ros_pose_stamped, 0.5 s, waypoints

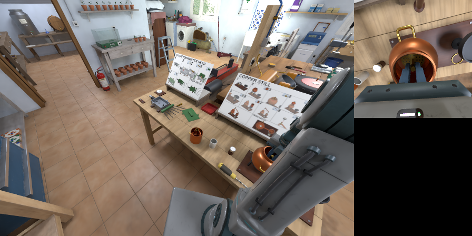R 375 -233 144, 1 -1 -100, -66 -75 0, 13. Base. Camera 3 167 690, 70 15 -70, 21 -98 0
pose: {position: {x: 0.3749, y: -0.2334, z: 0.1441}, orientation: {x: 0.936, y: -0.353, z: 0.007, w: 0.002}}
gripper: {position: 0.0128}
base: {forward: 0.0000, left: 0.0000, turn_left: 0.000}

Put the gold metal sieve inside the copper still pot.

pose: {position: {x: 0.3751, y: -0.2336, z: 0.1408}, orientation: {x: 0.936, y: -0.353, z: 0.007, w: 0.002}}
gripper: {position: 0.0000}
